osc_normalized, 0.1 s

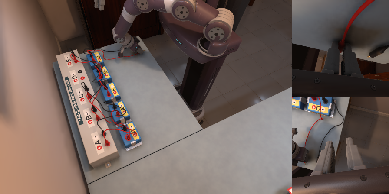R 415 -337 259, 31 14 -94, 41 -91 0, 25. L 253 -166 18, -57 -8 -82, 15 -99 -1, 11. Base. Camera 615 655 870, -24 -49 -84, -90 43 0

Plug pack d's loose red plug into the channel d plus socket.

[0.000, 0.000, 0.000, 0.000, 0.000, 0.000, 0.46, 0.001, 0.000, 0.019, 0.000, 0.000, 0.000, 1.00, 0.000, 0.000, 0.000]
